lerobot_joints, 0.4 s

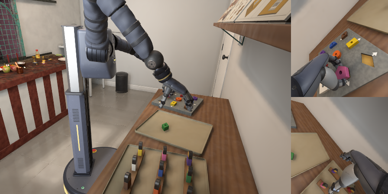R joints -5 140 -34 122 -26 3 156, 421 -451 263, 0 0 -100, 100 0 0, 96, tips 15 -12 123, 21 106 124, 4 106 125, -13 107 122, -28 104 102. L joints 60 58 -87 103 56 -37 21, 525 221 52, 0 0 -100, -83 56 0, 37, tips 15 -19 124, 24 -72 125, 6 -71 125, -10 -42 56, -22 -42 51. Torso joints 702. Base. Camera 237 -1157 597, 7 92 -39, 100 -6 5
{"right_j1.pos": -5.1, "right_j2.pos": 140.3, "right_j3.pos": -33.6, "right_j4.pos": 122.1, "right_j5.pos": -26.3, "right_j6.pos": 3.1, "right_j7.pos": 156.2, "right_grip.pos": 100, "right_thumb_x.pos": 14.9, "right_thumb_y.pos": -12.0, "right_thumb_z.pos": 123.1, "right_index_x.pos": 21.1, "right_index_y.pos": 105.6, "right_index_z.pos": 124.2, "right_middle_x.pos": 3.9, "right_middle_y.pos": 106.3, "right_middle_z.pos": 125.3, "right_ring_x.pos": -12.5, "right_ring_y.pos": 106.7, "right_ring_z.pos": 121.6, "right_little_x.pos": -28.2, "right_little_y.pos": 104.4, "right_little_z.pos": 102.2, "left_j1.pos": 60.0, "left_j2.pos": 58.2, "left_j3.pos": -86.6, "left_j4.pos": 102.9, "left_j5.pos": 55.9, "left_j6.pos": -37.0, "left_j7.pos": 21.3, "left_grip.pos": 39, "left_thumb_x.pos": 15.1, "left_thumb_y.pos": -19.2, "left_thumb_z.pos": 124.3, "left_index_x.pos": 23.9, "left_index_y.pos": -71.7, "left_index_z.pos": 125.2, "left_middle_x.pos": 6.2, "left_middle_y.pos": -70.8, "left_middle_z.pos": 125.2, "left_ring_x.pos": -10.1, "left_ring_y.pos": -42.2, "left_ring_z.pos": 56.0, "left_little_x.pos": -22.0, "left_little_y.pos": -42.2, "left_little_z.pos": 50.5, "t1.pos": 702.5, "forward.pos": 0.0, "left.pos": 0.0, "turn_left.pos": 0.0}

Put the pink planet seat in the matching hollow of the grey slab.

{"right_j1.pos": -5.1, "right_j2.pos": 140.3, "right_j3.pos": -33.6, "right_j4.pos": 122.1, "right_j5.pos": -26.3, "right_j6.pos": 3.1, "right_j7.pos": 156.2, "right_grip.pos": 100, "right_thumb_x.pos": 14.9, "right_thumb_y.pos": -12.0, "right_thumb_z.pos": 123.1, "right_index_x.pos": 21.1, "right_index_y.pos": 105.6, "right_index_z.pos": 124.3, "right_middle_x.pos": 3.9, "right_middle_y.pos": 106.3, "right_middle_z.pos": 125.3, "right_ring_x.pos": -12.6, "right_ring_y.pos": 106.7, "right_ring_z.pos": 121.6, "right_little_x.pos": -28.2, "right_little_y.pos": 104.3, "right_little_z.pos": 102.2, "left_j1.pos": 59.1, "left_j2.pos": 57.7, "left_j3.pos": -86.7, "left_j4.pos": 102.1, "left_j5.pos": 55.1, "left_j6.pos": -36.2, "left_j7.pos": 21.5, "left_grip.pos": 23, "left_thumb_x.pos": 17.4, "left_thumb_y.pos": -53.0, "left_thumb_z.pos": 113.2, "left_index_x.pos": 21.3, "left_index_y.pos": -54.9, "left_index_z.pos": 120.4, "left_middle_x.pos": 6.0, "left_middle_y.pos": -54.0, "left_middle_z.pos": 118.6, "left_ring_x.pos": -10.6, "left_ring_y.pos": -41.7, "left_ring_z.pos": 56.7, "left_little_x.pos": -21.6, "left_little_y.pos": -42.2, "left_little_z.pos": 50.4, "t1.pos": 702.5, "forward.pos": 0.0, "left.pos": 0.0, "turn_left.pos": 0.0}
